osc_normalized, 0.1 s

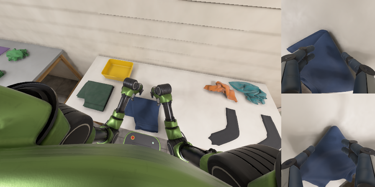R 455 -33 868, -11 -9 -99, -73 -67 14, 69, tips 0 -44 145, 12 42 147, -12 43 146. L 454 136 870, -11 9 -99, 79 -60 -14, 69, tips 0 44 146, 12 -43 147, -12 -43 146. Base. Camera 96 15 1611, 47 11 -88, 22 -97 0

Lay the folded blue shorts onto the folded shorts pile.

[0.000, 0.000, -0.021, 0.000, 0.000, 0.000, -0.11, 0.000, 0.000, 0.000, 0.000, 0.000, 0.000, 0.000, 0.000, 0.000, 0.000, 0.000, -0.021, 0.000, 0.001, 0.007, -0.11, 0.000, 0.000, 0.000, 0.000, 0.000, 0.000, 0.000, 0.000, 0.000, 0.000, 0.000, 0.000]
